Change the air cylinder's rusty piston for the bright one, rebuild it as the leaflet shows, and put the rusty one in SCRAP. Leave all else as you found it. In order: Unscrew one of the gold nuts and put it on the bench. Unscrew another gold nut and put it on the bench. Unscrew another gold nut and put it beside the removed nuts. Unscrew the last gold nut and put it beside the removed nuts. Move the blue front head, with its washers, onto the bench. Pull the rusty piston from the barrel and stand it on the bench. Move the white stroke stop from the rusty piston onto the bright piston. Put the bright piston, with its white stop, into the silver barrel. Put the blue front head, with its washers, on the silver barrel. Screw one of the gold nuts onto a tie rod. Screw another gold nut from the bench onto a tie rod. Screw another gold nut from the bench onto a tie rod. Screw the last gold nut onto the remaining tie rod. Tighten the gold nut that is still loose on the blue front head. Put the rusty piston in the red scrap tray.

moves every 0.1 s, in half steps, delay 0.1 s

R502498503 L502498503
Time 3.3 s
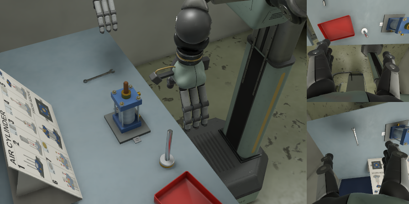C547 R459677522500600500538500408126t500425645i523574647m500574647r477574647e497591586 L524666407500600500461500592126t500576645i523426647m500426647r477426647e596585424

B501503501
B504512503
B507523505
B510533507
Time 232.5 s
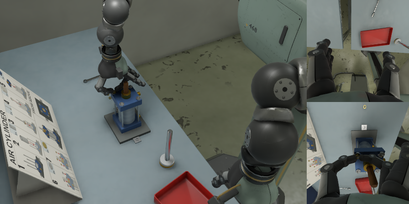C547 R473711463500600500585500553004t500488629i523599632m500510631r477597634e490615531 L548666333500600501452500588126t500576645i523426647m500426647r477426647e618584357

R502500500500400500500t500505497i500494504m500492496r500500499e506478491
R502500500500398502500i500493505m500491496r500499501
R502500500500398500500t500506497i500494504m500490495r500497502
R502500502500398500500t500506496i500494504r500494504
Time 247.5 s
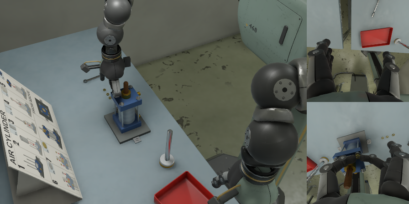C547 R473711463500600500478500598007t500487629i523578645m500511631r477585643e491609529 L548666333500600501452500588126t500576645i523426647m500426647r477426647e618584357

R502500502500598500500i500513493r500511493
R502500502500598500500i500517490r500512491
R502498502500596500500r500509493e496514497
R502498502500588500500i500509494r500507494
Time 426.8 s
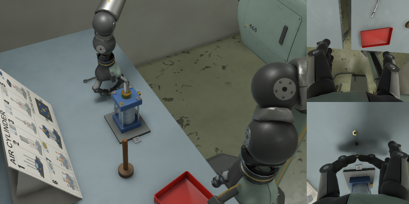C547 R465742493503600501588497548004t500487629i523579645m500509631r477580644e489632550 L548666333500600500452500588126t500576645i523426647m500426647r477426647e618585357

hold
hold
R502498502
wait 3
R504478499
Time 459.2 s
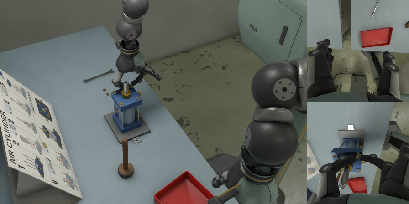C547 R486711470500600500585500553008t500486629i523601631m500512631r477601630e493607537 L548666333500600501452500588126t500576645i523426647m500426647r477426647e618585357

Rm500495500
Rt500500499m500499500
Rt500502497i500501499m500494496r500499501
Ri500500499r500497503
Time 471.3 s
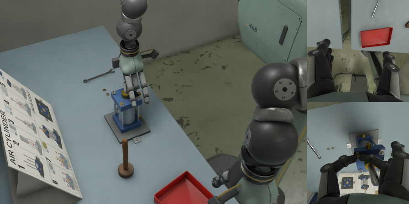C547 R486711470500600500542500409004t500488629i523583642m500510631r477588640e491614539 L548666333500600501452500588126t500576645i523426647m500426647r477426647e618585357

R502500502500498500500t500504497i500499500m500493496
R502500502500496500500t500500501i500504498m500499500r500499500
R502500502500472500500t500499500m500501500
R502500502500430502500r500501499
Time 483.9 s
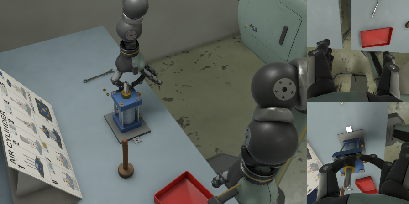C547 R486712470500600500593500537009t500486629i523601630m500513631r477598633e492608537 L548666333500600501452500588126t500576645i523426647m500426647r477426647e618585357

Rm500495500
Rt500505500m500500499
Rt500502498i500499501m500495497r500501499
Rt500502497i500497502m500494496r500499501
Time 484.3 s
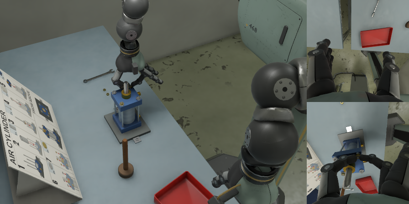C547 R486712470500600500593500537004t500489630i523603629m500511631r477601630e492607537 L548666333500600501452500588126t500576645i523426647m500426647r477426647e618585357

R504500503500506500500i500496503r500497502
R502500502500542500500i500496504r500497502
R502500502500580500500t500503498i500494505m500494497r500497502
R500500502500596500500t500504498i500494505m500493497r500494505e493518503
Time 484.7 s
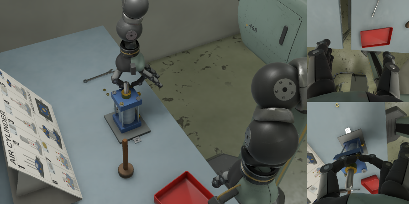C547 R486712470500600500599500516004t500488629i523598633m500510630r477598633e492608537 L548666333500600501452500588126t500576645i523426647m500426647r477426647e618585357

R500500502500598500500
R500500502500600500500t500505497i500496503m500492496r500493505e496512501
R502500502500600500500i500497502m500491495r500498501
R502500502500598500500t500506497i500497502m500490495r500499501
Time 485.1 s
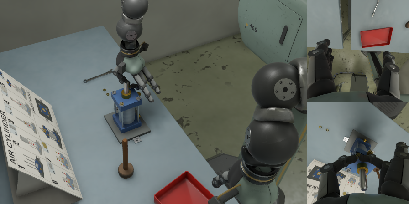C547 R486712470500600500583500444004t500488629i523592637m500510631r477591638e491612538 L548666333500600501452500588126t500576645i523426647m500426647r477426647e618584357

R502500502498592500500t500507496i500496502m500489494r500496502
R502500502498558500500i500496503m500488494
R502500502500520500500i500495503m500488493r500497502e500500492
Rt500507495i500495503r500495503
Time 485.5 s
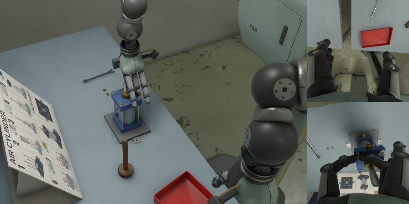C547 R486712470500600499542500409004t500488629i523589640m500510631r477587641e490615540 L548666333500600501452500588126t500576645i523426647m500426647r477426647e618585357

Ri500499501r500494503
Rt500506497i500499500m500491495r500497501
R502500502500498500500t500502499i500501500m500497499r500503499
R502500502500490500500t500499500m500501500r500505497
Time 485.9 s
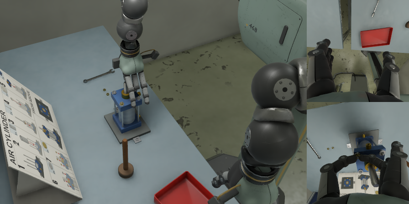C547 R486712470500600500542500409004t500488629i523585642m500510631r477583643e490614539 L548666333500600501452500588126t500576645i523426647m500426647r477426647e618584357

R502500502500458500500
R502500502500426500500t500498500r500502499
R502500502500412500500m500501500r500503498e503486495
R502498502500410500500m500501500r500505497
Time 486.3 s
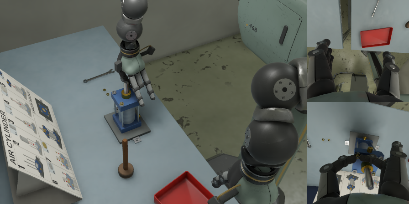C547 R486712470500600500574500432006t500487629i523586642m500511631r477585642e491613539 L548666333500600501452500588126t500576645i523426647m500426647r477426647e618585357

R500498502498410500500t500499500m500501500r500503498
R500498502498416500500r500503498e503488495
R502498502500448502500i500506496r500507495
Rr500505496
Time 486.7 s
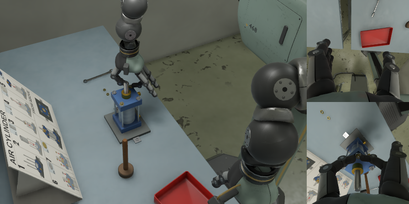C547 R486712470500600500599500489008t500486629i523586642m500512631r477589640e491610538 L548666333500600500452500588126t500576645i523426647m500426647r477426647e618585357

R502500500500498500500i500509493r500506495
Ri500508493r500507494
Ri500509492r500508493
Rt500502500i500508493m500498500r500508494
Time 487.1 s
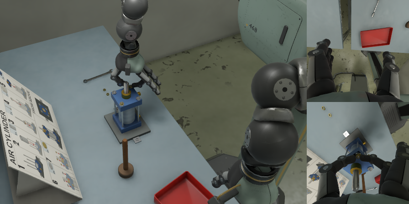C547 R486712470500600500600500492008t500486629i523596635m500512631r477596634e492610538 L548666333500600501452500588126t500576645i523426647m500426647r477426647e618584357

Rt500505500m500495500
Ri500503498m500495500
R502498502t500504500m500500499
Rt500501499i500499501m500496498r500499501
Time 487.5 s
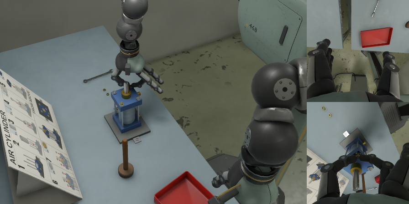C547 R486712470500600500600500492004t500489629i523603629m500511632r477603629e492610538 L548666333500600501452500588126t500576645i523426647m500426647r477426647e618584357

Rt500502497i500496503m500494496r500497503
R502500502500506500500i500495504r500496504
R502500502500538500500t500503498i500494505m500494497r500496504
R502500502500574500500i500495504m500493497r500496503
R502500502500590500500t500504498i500494505r500496503e496512501
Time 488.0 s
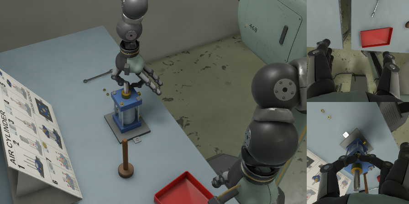C547 R486712470500600500598500480004t500488629i523598633m500510630r477600632e491610538 L548666333500600501452500588126t500576645i523426647m500426647r477426647e618585357

R502500502500592500500t500505497i500494504m500492496r500497502
R502500502500592500500i500494504m500491496r500499500
R502500502500584500500
R502500502500552500500t500506496i500495503m500490494r500501499
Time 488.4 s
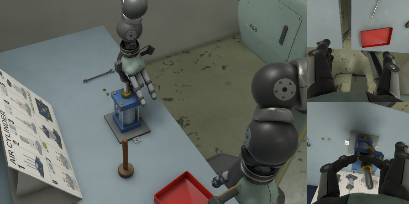C547 R486712470500600500562500422004t500488629i523591638m500510631r477591639e491613539 L548666333500600501452500588126t500576645i523426647m500426647r477426647e618584357

R502500502500518500500t500507496i500494503m500489494r500502499
hold
Rt500508495i500494503m500488493r500502499
Rt500506497m500491495
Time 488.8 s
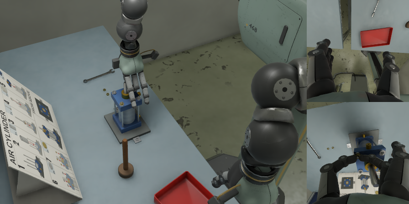C547 R486712470500600500542500409004t500488629i523584642m500510631r477589640e490615539 L548666333500600501452500588126t500576645i523426647m500426647r477426647e618584357

R502500502498498500500t500502499i500501500m500497499r500499501
R502500502498490500500t500499500i500503498m500501500e502494498
R502500502500458500500
R502500502500424500500t500498500
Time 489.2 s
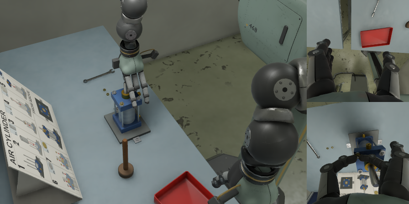C547 R486712470500600499545499411004t500488629i523583642m500510631r477589640e490614539 L548666333500600501452500588126t500576645i523426647m500426647r477426647e618585357

R502498502500412500500m500501500
R502498502500408502500m500501500e504484491
R502500502500408502500
R502498502500414500500
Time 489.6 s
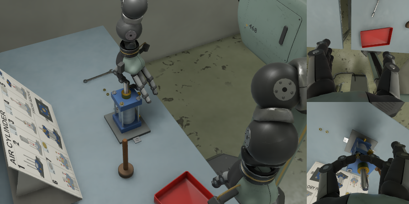C547 R486712470500600500589500455007t500487629i523585641m500512631r477587641e491612538 L548666333500600501452500588126t500576645i523426647m500426647r477426647e618585357

R502498502500448500500
R502498502500482500500i500507496r500507495
Ri500513492r500506496
Ri500513492r500510492
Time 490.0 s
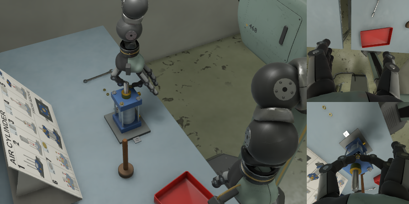C547 R486712470500600500600500495008t500486629i523586640m500512631r477588641e492610538 L548666333500600501452500588126t500576645i523426647m500426647r477426647e618585357

Rt500502500i500512491m500498500r500512490
Rt500505500m500495500
Rm500495500
Rt500504500m500500499
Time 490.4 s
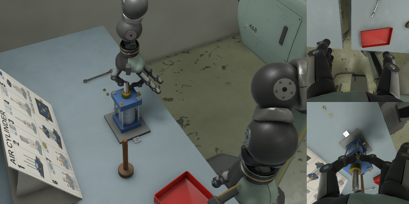C547 R486712470500600500600500495005t500488629i523601631m500511631r477597634e492610538 L548666333500600501452500588126t500576645i523426647m500426647r477426647e618585357

Rt500502498i500501499m500495497r500503497
Rt500504496i500498501m500491494r500500499
Rt500506495i500495504m500487492r500497503
Ri500494505r500495504
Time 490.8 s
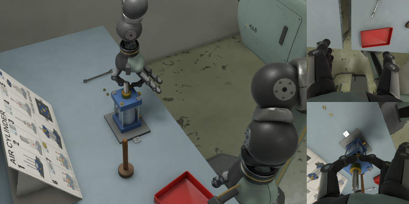C547 R486712470500600500600500495004t500489629i523598634m500510631r477597634e492610538 L548666333500600501452500588126t500576645i523426647m500426647r477426647e618585357

Rt500507495i500495504m500487493r500495504
Ri500496502r500495503
Ri500497502r500496503
hold
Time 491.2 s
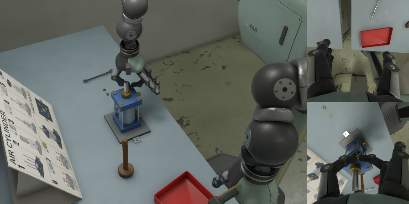C547 R486712470500600500600500495004t500488629i523590639m500510631r477590639e492610538 L548666333500600501452500588126t500576645i523426647m500426647r477426647e618585357

R502500502500504500500i500495503
R502500502500522500500i500496503
R502500502500540500500
R502500502500546500500e498504498
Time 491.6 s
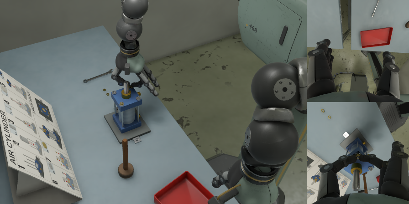C547 R486712470500600500599500484004t500488629i523587641m500510631r477589640e491611538 L548666333500600501452500588126t500576645i523426647m500426647r477426647e618585357

R502500502500548500500i500502499m500488493
R502500502500548500500
R502500502500546500500
R502500502500530500500
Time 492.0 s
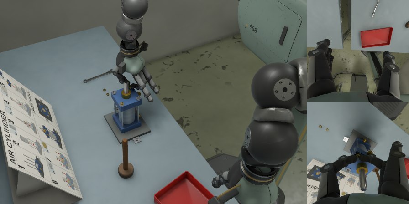C547 R486712470500600500586500450004t500488629i523587641m500510631r477589640e491612538 L548666333500600501452500588126t500576645i523426647m500426647r477426647e618585357

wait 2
Rt500506496m500491495
Rt500502499i500501500m500497499
Rt500499500m500501500
hold
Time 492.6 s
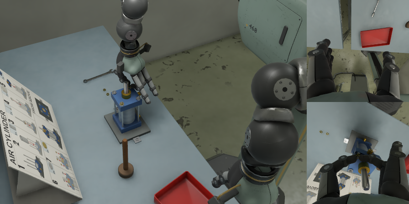C547 R486712470500600500582500442004t500488629i523588641m500510631r477589640e491612538 L548666333500600501452500588126t500576645i523426647m500426647r477426647e618585357

Rt500498500m500501500
Ri500499501m500502500
Rt500497500i500498501m500503500
Ri500501500m500503500r500501499
Ri500508494r500507495
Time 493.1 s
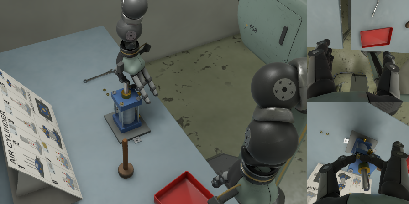C547 R486712470500600500582500442008t500486629i523587641m500512631r477589640e491613538 L548666333500600501452500588126t500576645i523426647m500426647r477426647e618585357

Ri500511492r500506496
R502496502i500510492r500511491
R500486502i500509493
R499474506500498500500i500506495r500507494
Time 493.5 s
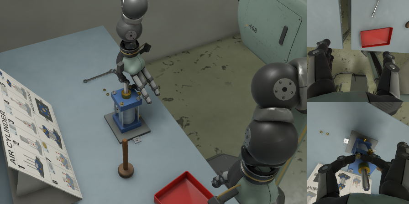C547 R486712470500600500582500442012t500485629i523596635m500514631r477595636e491613539 L548666333500600501452500588126t500576645i523426647m500426647r477426647e618585357

R493476513500490500500i500504497
R485484522498480502500i500501499r500503498e507486516
R478494530500472502500i500502498
R472500537500466500500
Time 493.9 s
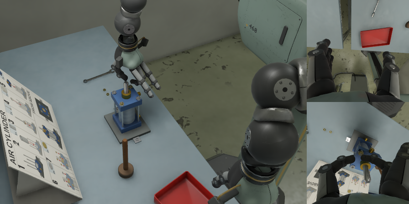C547 R484708472500600500586500449012t500485629i523601631m500514631r477602630e492610542 L548666333500600501452500588126t500576645i523426647m500426647r477426647e618585357

R469504541500464500500
R467504540500464500500r500501499
R470504539500464500500
R470502539500464500500i500503497
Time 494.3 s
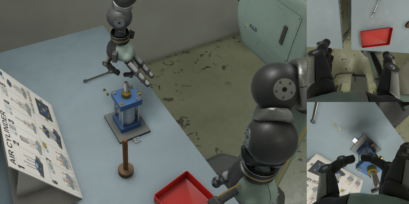C547 R477708481500600500596500474012t500485629i523601631m500514631r477601630e493610548 L548666333500600501452500588126t500576645i523426647m500426647r477426647e618585357

R470504539500464502500
R472508539500464502500
R472514539500464500500
R472518535500464500500
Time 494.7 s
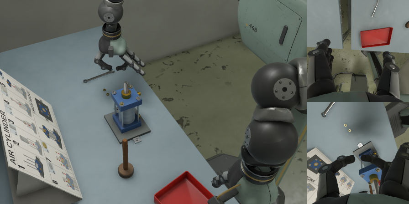C547 R470710489500600499600500501012t500485629i523601631m500514631r477601630e495611554 L548666333500600501452500588126t500576645i523426647m500426647r477426647e618585357

R475526532502464502500
R480532527502464502500e494524507
R483538523500464500500e493530505
R488544518500466500500e491534502
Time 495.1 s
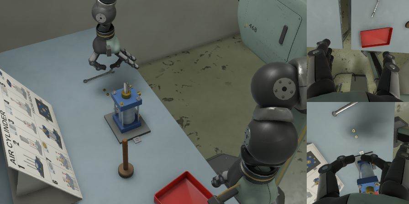C547 R464715496500600500596500529012t500485629i523601631m500514631r477601630e495614557 L548666333500600500452500588126t500576645i523426647m500426647r477426647e618584357

R494554511500474502500e490542500
R497566505500484502500e488552498
R499574504e487556491
R502574502
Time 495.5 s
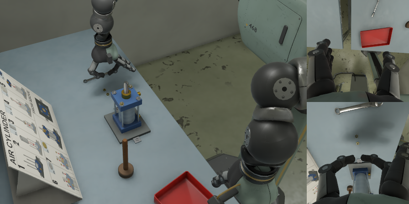C547 R462728498500600500588500548012t500485629i523601631m500514631r477601630e493624558 L548666333500600500452500588126t500576645i523426647m500426647r477426647e618585357

R502564500
R502546500
R504524501
hold
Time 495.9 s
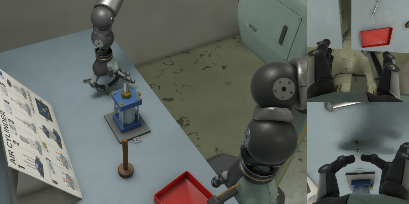C547 R462742498500600500588500548012t500485629i523601631m500514631r477601630e491632555 L547666333500600500452500588126t500576645i523426647m500426647r477426647e618585357

hold
hold
hold
hold
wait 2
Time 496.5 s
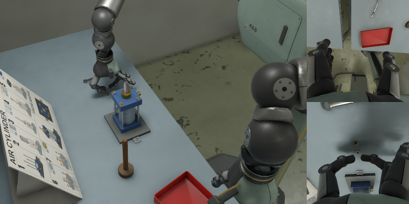C547 R462743498500600500588500548012t500485629i523601631m500514631r477601630e491632555 L548666333500600500452500588126t500576645i523426647m500426647r477426647e618585357

R502498500
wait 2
R502512498501498496500
R503528496504498493500
R504530499
R502522498
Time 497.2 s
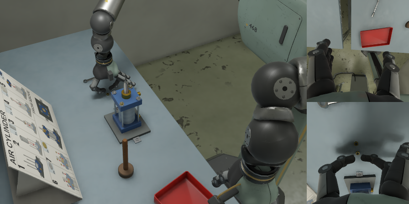C547 R462746498503600501587497549012t500485629i523601631m500514631r477601630e490634552 L548666333500600500452500588126t500576645i523426647m500426647r477426647e618585357

R502512502
hold
R504498503
hold
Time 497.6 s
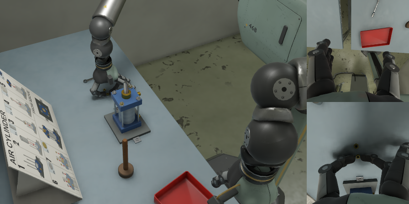C547 R462750498503600502587497549012t500485629i523601631m500514631r477601630e489636551 L548666333500600500452500588126t500576645i523426647m500426647r477426647e618584357

Rt500502500i500502498m500498500
Rt500505500m500495500
Rm500495500
Rt500504500m500495500
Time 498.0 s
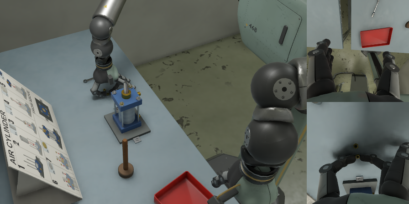C547 R462750498503600502587497549006t500487629i523600631m500511631r477601630e489636551 L548666333500600500452500588126t500576645i523426647m500426647r477426647e618585357

Rt500504500m500495500
Rt500500499m500497498r500501499
Rt500502497i500500499m500494496r500499501
Rt500504496i500496503m500492494r500495504
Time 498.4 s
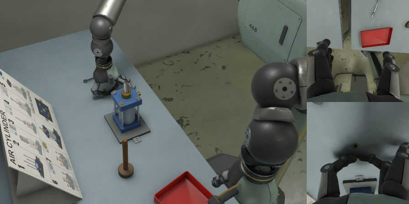C547 R463749498503600502587497549004t500488630i523600632m500510631r477601631e489636551 L548666333500600500452500588126t500576645i523426647m500426647r477426647e618584357

Ri500494505r500493506
Rt500506497i500495504m500492496r500493505
R502498500i500497502r500494505
R502494500i500497502r500493504
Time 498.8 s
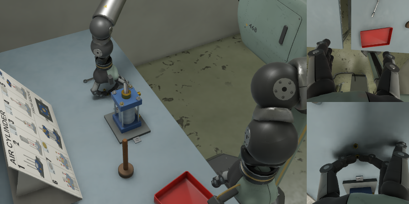C547 R463750498503600502587497549004t500488629i523593637m500509631r477593637e489636551 L548666333500600500452500588126t500576645i523426647m500426647r477426647e618585357

R500490500i500497502r500493504
R502486500i500496503r500494504
R502480502i500496502r500493504
R502470502
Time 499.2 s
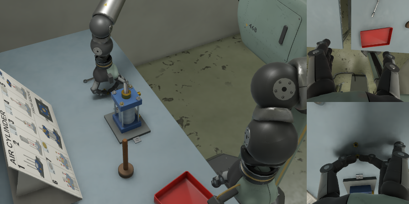C547 R463747498503600502587497549004t500488629i523589640m500509631r477586641e490635552 L547666333500600500452500588126t500576645i523426647m500426647r477426647e618585357

R502464500r500497501
R502476500i500496502r500498501
R502492500i500494503r500497501
hold
